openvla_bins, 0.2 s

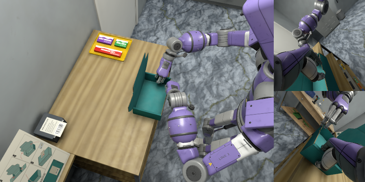R 133 -68 1277, -25 47 85, -30 80 -53, 10, tips 15 34 123, 23 58 124, 6 61 125, -10 44 55. L 170 18 1153, -20 34 92, -21 90 -38, 31, tips 15 -25 124, 23 -69 125, 6 -72 125, -10 -40 66. Base. Camera 1994, -2 -47 -88

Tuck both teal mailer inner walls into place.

128 128 128 128 128 128 23 128 128 128 128 128 128 128 128 128 128 128 128 106 145 118 128 128 129 81 128 128 128 128 128 128 128 128 128 128 128 128 128 128 128
